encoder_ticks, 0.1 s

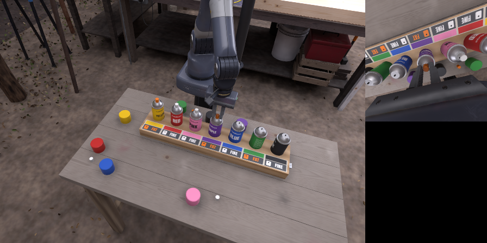R joints -28 25 104 0 51 28, 386 175 154, 0 0 -100, 1 -100 0, 19. Torso joints 553. Base. Camera 1019 262 820, -62 -23 -75, -37 93 2
1728,2330,3232,2048,2629,2361,19,553,0,0,2048

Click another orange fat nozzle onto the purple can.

1728,2330,3231,2049,2631,2361,31,553,0,0,2048
